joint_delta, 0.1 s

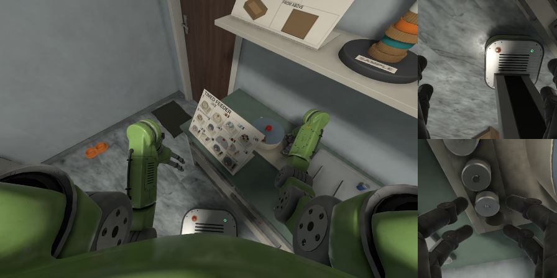R joints 29 25 12 68 134 118 82, 543 -480 61, 8 -16 -98, 88 48 0, 40, tips 18 -28 146, 18 28 147, -18 26 146, -18 -26 146. L joints 3 -64 90 91 110 160 -164, 325 211 180, 0 0 -100, 0 -100 0, 126, tips 18 74 147, 18 -74 147, -18 -74 147, -18 74 147. Torso joints 749. Base. Camera 101 3 781, 53 3 -85, 6 -100 0

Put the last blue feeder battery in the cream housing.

R500499503502497505497501t500500500i500500500m500501500r500498501 B500500500
